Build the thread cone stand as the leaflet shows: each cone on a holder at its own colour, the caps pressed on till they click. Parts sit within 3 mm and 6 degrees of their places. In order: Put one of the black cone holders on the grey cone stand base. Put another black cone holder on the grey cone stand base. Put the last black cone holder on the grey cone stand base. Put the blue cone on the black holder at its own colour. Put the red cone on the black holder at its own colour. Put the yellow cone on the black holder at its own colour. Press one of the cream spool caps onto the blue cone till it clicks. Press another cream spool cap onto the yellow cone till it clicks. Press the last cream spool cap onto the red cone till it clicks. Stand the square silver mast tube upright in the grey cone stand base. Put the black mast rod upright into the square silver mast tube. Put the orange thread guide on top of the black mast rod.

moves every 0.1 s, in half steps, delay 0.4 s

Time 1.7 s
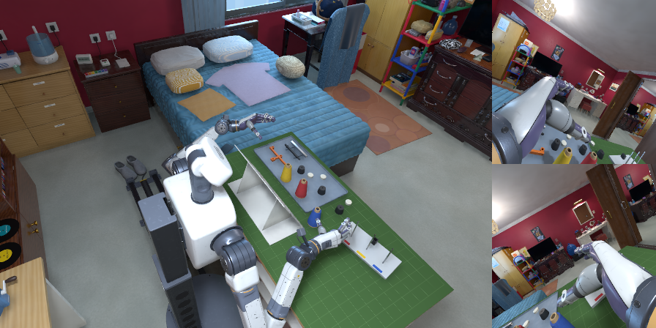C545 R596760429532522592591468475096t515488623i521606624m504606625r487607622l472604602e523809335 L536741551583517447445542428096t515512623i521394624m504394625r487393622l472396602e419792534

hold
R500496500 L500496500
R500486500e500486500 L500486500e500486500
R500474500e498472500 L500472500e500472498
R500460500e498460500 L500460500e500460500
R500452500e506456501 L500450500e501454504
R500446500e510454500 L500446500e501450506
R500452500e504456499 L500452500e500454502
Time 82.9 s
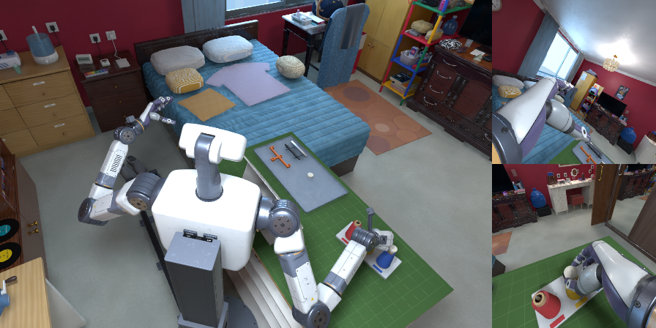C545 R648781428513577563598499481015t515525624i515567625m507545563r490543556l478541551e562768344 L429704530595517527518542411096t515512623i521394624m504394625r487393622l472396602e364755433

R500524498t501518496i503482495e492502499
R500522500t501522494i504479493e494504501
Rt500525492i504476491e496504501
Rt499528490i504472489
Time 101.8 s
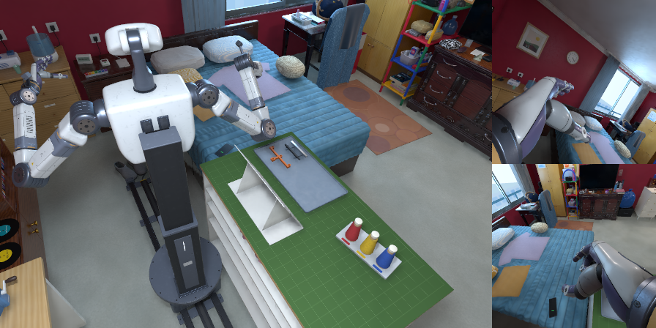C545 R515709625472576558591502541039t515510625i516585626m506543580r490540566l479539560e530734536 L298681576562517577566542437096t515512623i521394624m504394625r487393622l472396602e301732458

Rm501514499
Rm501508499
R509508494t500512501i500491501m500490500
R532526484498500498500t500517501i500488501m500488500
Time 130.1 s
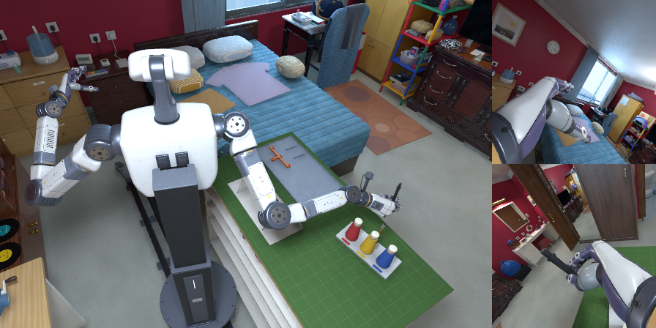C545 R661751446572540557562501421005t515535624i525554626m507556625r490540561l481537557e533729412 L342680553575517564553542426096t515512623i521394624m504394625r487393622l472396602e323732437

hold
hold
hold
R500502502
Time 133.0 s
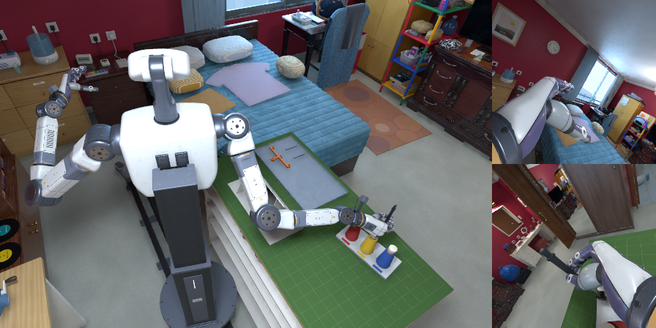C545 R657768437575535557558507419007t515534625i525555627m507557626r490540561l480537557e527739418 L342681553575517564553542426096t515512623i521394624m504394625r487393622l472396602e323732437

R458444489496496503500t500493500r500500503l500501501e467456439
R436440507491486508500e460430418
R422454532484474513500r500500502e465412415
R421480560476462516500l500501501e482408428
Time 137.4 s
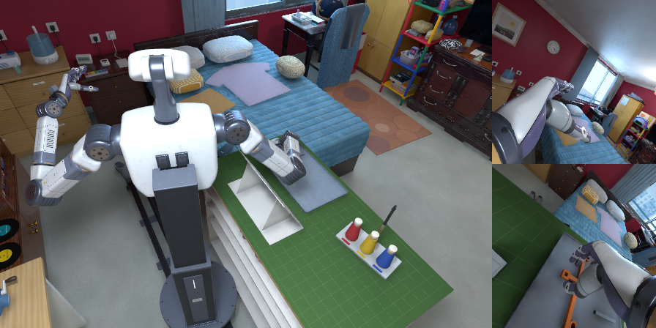C545 R552809573500600500452500588041t515519624i524575626m506574626r490541566l479539560e557739476 L342680553575517564553542426096t515512623i521394624m504394625r487393622l472396602e323732437

R500508500t500506500i500494500m500494500
Rt500506500i500494500m500494500
Rt500503500i500494500m500499500
Rt500505498i499498499m500497498
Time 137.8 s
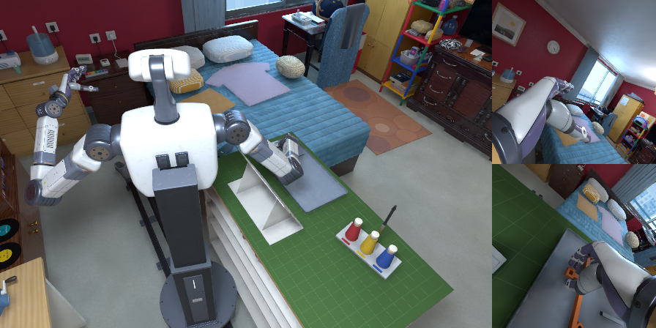C545 R552814573500600500452500588025t515526625i524566626m506565626r490541566l479539560e555740477 L342680553575517564553542426096t515512623i521394624m504394625r487393622l472396602e323732437

Rt501513496i499495498m500494497r500500498l500501498
Rt502520493i498492496m500490495r500500497
Rt502522493i498490497m499489496l501500497
Rr500500497l501500497
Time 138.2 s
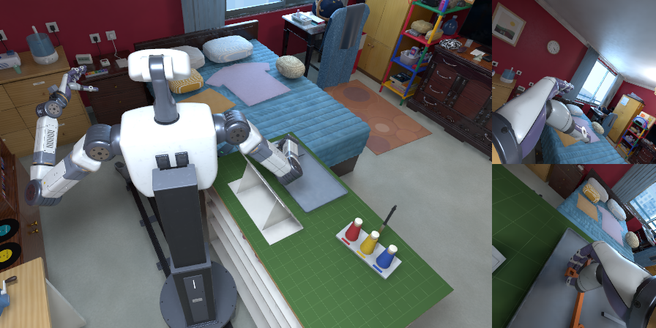C545 R552815573500600500452500588017t515529625i524561626m506561626r490541566l479539560e554741478 L342680553575517564553542426096t515512623i521394624m504394625r487393622l472396602e323732437

Rm499490496r499500497
Ri499490496l500500498
Rr500500497l500500498
Rl501498500
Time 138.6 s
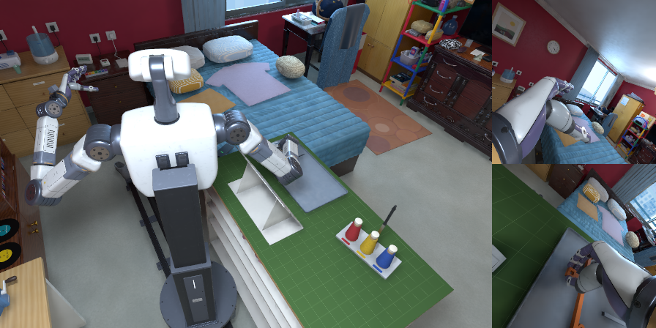C545 R552815573500600500452500588015t515530624i524560625m507560625r491541563l479539557e554741478 L342680553575517564553542426096t515512623i521394624m504394625r487393622l472396602e323732437

hold
hold
Rl501499501
hold
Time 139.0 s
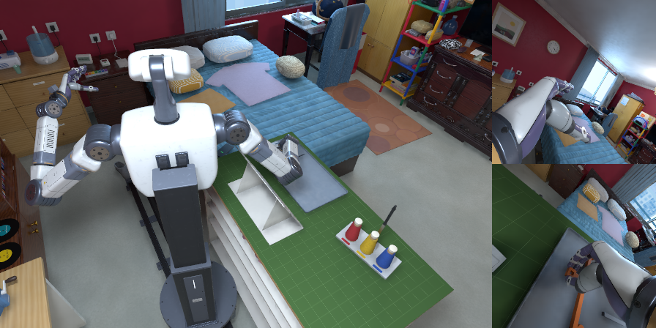C545 R552815573500600500452500588015t516530625i524560625m506560626r490540560l479539554e554741478 L342680553575517564553542426096t515512623i521394624m504394625r487393622l472396602e323732437

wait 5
R512478476500502500500
R526454449500506500500
R540444424500516500500
R544448413500528500500e523468397
R545452407500540500500e505474386
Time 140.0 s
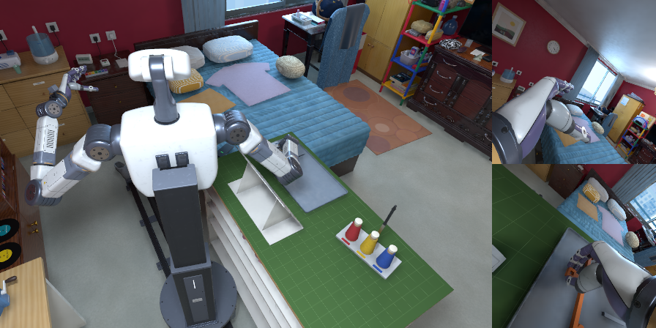C545 R552815573500600500452500588015t515530625i524560625m506560626r491540559l480537555e554741478 L342681553575517564553542426096t515512623i521394624m504394625r487393622l472396602e323732437

R545454407500552500500e486482383
R547456409500556500500e469490388
R549456406498558500500
R549456406498558500500
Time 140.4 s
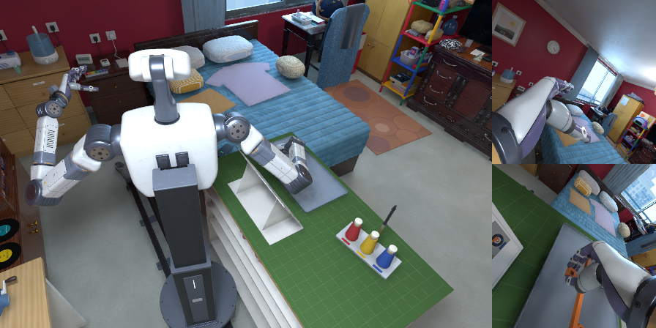C545 R560804557500600500465500594015t515530625i524560625m506560626r491540559l480537555e561735461 L342680553575517564553542426096t515512623i521394624m504394625r487393622l472396602e323732437

R547458407500558498500
R549458406500560498500
R547458407498558500500
R548458411498558500500
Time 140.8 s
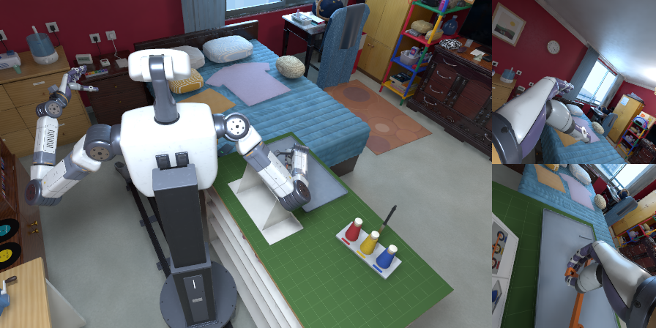C545 R570794538500600500505500600015t515530625i524560625m506560626r491540559l480537555e555732437 L342680553575517564553542426096t515512623i521394624m504394625r487393622l472396602e323732437

R552458410498558500500
R556458411500558500500
R559458415500558500500
R561458417498558500500
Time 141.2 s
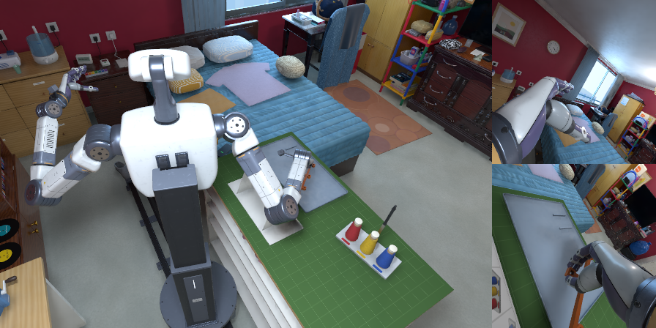C545 R580785518500600500545500589015t515530625i524560625m506560626r491540559l480537555e541732421 L342680553575517564553542426096t515512623i521394624m504394625r487393622l472396602e323732437

R563458418498558500500
R566458424498558500500
R568460425498558500500
R573460429500558500500
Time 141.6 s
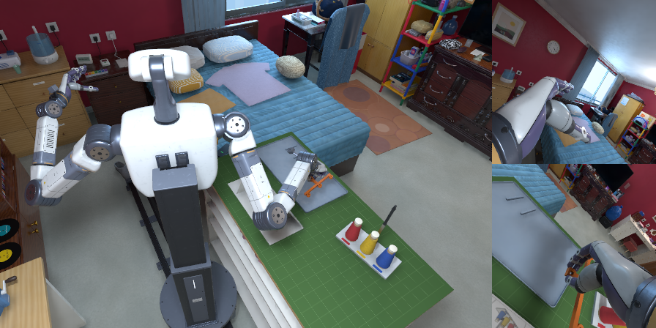C545 R591776500500600500578500563015t515530625i524560625m506560626r491540559l480537555e530733414 L342680553575517564553542426096t515512623i521394624m504394625r487393622l472396602e323732437

R577458430500558500500
R578458434498556500500
R580458434498558500500
R580458436498558500500
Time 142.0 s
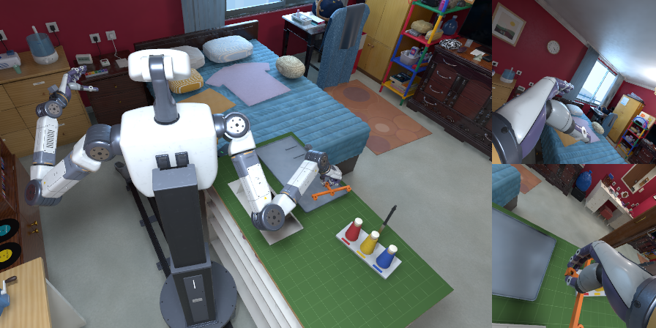C545 R605767483500600500597500526015t515530625i524560625m506560626r491540559l480537555e529734414 L342681553575517564553542426096t515512623i521394624m504394625r487393622l472396602e323732437

R580458436498558500500
R580458436498558500500
R582458433498558500500
R582458433500556500500e569458533
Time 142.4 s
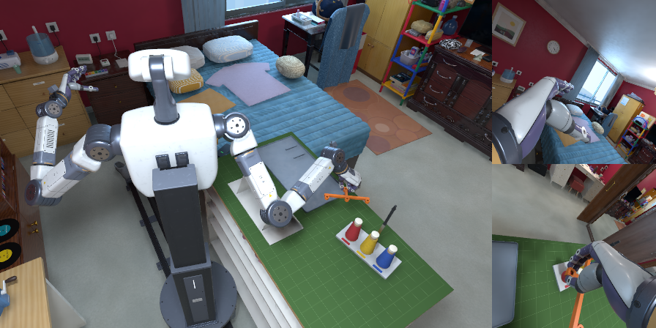C545 R622758469500600500599500484015t515530625i524560625m506560626r491540559l480537555e536733418 L342680553575517564553542426096t515512623i521394624m504394625r487393622l472396602e323732437

R580460436500552500500
R578462436498540500500
R575468441498528500500
R562480449498516500500
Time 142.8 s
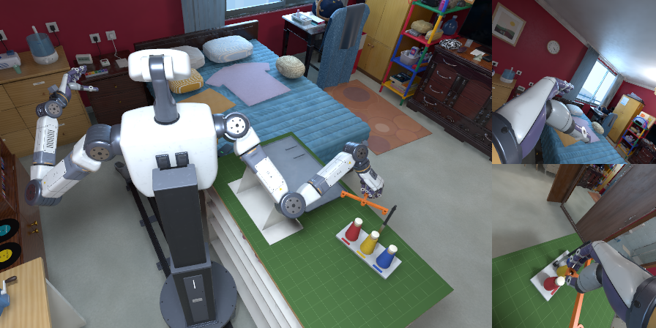C545 R638748455500600500584500446015t515530625i524560625m506560626r491540559l480537555e549729425 L342680553575517564553542426096t515512623i521394624m504394625r487393622l472396602e323732437

R545492464
R523500482e512492512
hold
hold
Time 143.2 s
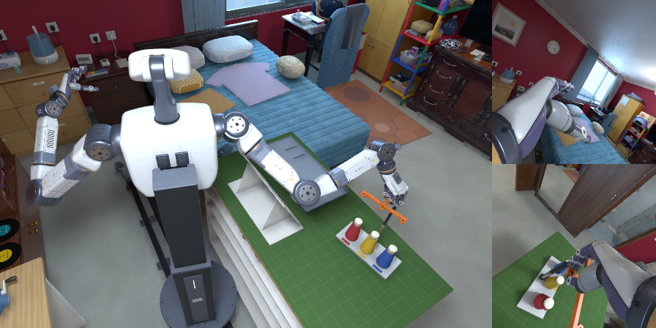C545 R654741441500600500566500425015t515530625i524560625m506560626r491540559l480537555e562719431 L342680553575517564553542426096t515512623i521394624m504394625r487393622l472396602e323732437

hold
hold
R500504500
R502508502498502502500
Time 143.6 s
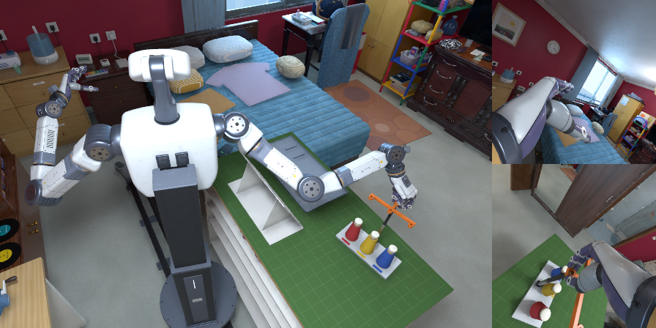C545 R658740438500600500566500425015t515530625i524560625m506560626r491540559l480537555e565715434 L342680553575517564553542426096t515512623i521394624m504394625r487393622l472396602e323732437

R503510504496502503500
R501510504496502503500
R500512502498500502500
R500512502
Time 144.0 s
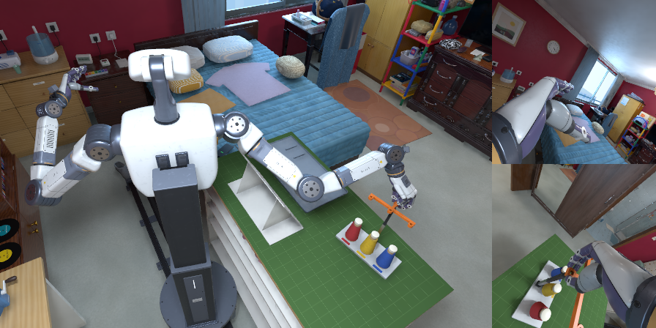C545 R658741438500600499566500425015t515530625i524560625m506560626r491540559l480537555e565716434 L342680553575517564553542426096t515512623i521394624m504394625r487393622l472396602e323732437

R500512500
R500512500
R500512500
R500512500
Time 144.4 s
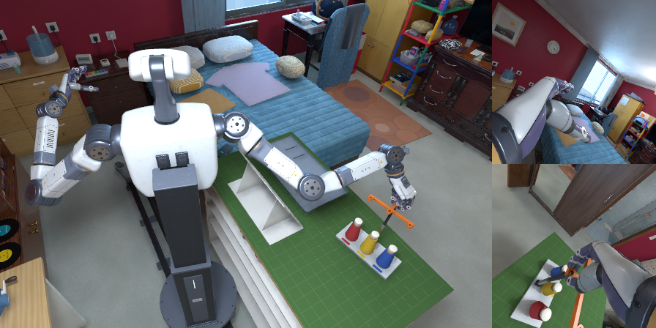C545 R659743438498600498565500424015t515530625i524560625m506560626r491540559l480537555e566715435 L342680553575517564553542426096t515512623i521394624m504394625r487393622l472396602e323732437

R500512500
R500512500
R500512500
R500510498
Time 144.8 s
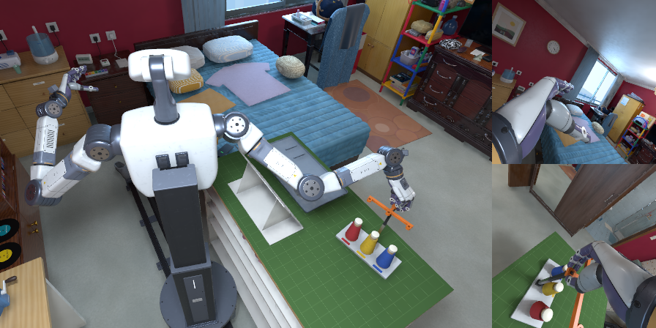C545 R659746438498600498565500424015t515530625i524560625m506560626r491540559l480537555e565716435 L342680553575517564553542426096t515512623i521394624m504394625r487393622l472396602e323732437

hold
hold
hold
Rt501517495i499492497m500492497l500500501
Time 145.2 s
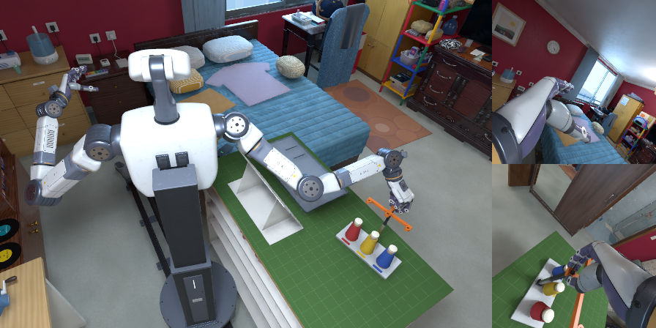C545 R659748438498600498565500424015t515530625i524560625m506560626r491540559l480537555e565717435 L342680553575517564553542426096t515512623i521394624m504394625r487393622l472396602e323732437

R500504500t500507499i500497499m500497499l500500501
Rt500499500i500501500m500501500l501500500
Rt500497500i500503500m500503500l500500499
Rt500496500i500505500m500505500
R500504500t500491499i500511500m500512499r500500502l500501501
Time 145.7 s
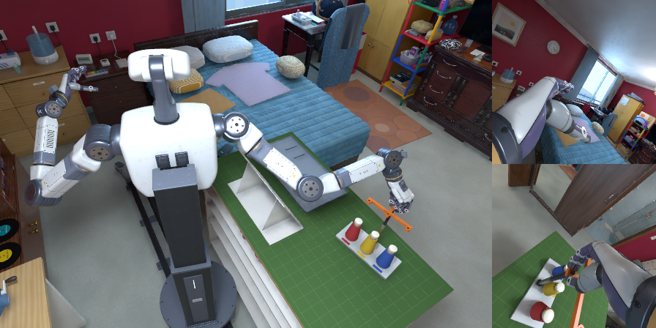C545 R659748438498600498565500424015t515530625i524560625m507560626r491540559l480537556e565717435 L341681553575517564553542426096t515512623i521394624m504394625r487393622l472396602e323732437

Rt500494499i499509500m500509499r500500504l500501503
Rt500497500r500499504l500501502
R498496500i500501500m500501500r500499503
R492470501l500501501
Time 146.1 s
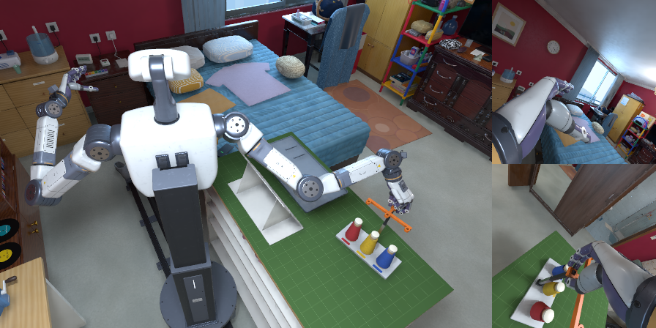C545 R659748438498600498565500424023t515526625i524564625m507564626r491540559l479537555e565718435 L342681553575517564553542426096t515512623i521394624m504394625r487393622l472396602e323732437

R480438503t500501500r499500502
R455426510
R427434512l500501501
R410448517r500501501
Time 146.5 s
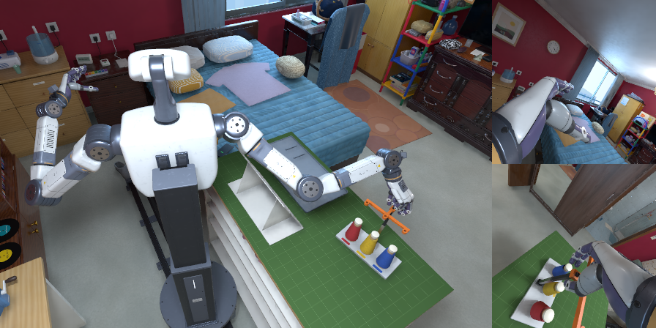C545 R658748438498600498565500424035t515522625i524571625m507572625r491539563l479538557e565718435 L342680553575517564553542426096t515512623i521394624m504394625r487393622l472396602e323732437

R404462518r500501501l500500501e464522468
R420484516
R441500512r500500501
R469506507
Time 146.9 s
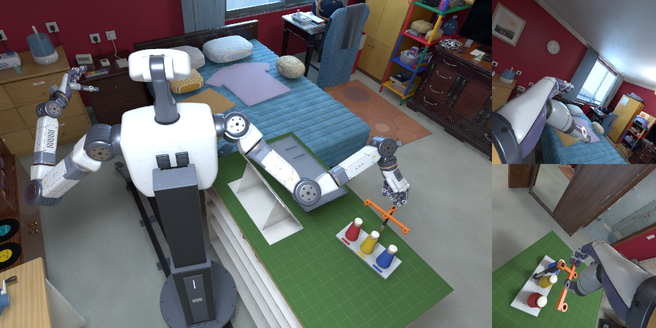C545 R647734440498600498565499424034t515522625i524571625m507572625r490540565l479539559e562718431 L342680553575517564553542426096t515512623i521394624m504394625r487393622l472396602e323732437

R489504504
hold
hold
hold
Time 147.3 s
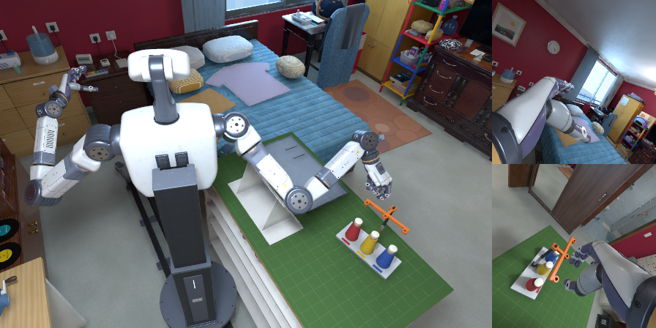C545 R632731443498600497565499424034t515522625i524571625m507572625r490540566l478539559e555723426 L341681553575517564553542426096t515512623i521394624m504394625r487393622l472396602e323732437

hold
hold
hold
hold
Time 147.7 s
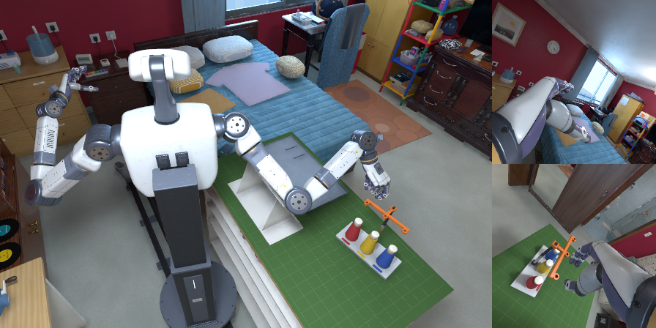C545 R632731444498600498565500424034t515522625i524571625m507572625r490540566l478539560e554723426 L342680553575517564553542426096t515512623i521394624m504394625r487393622l472396602e323732437

hold
hold
hold
hold
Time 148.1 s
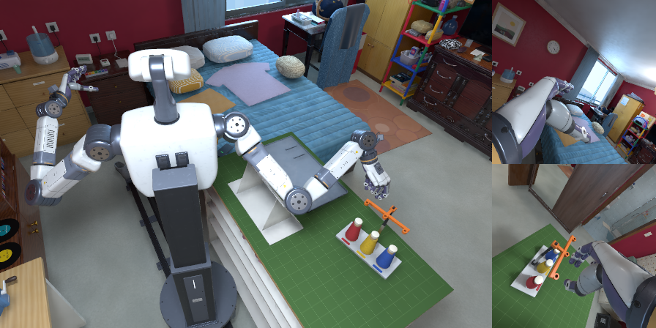C545 R632731444498600498565500424034t515522625i524571625m507572625r490540566l478539559e555723426 L342680553575517564553542426096t515512623i521394624m504394625r487393622l472396602e323732437

hold
hold
hold
hold
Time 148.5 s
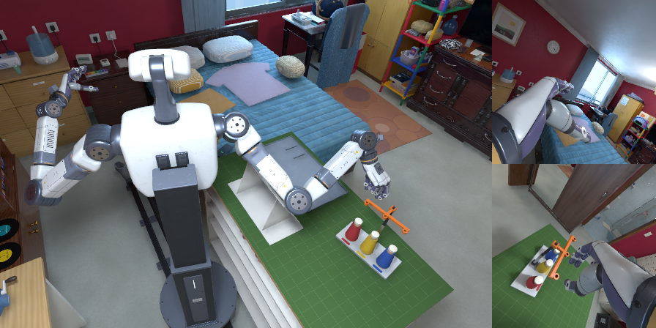C545 R632731444498600498565500424034t515522625i524571625m507572625r490540566l478539560e555723426 L342680553575517564553542426096t515512623i521394624m504394625r487393622l472396602e323732437

done
